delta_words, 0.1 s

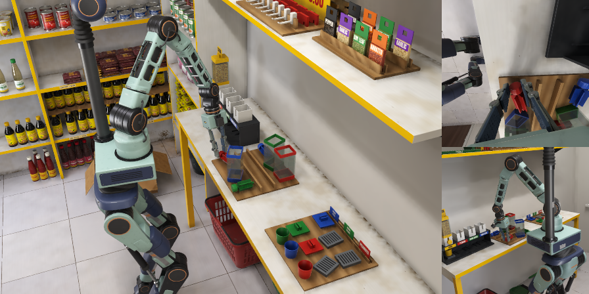R -39 1175 1723, 14 97 -21, 82 0 58, 30. Base. Camera 1226, -2 56 83, 100 3 0

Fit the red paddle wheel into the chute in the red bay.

R up 17 close 8
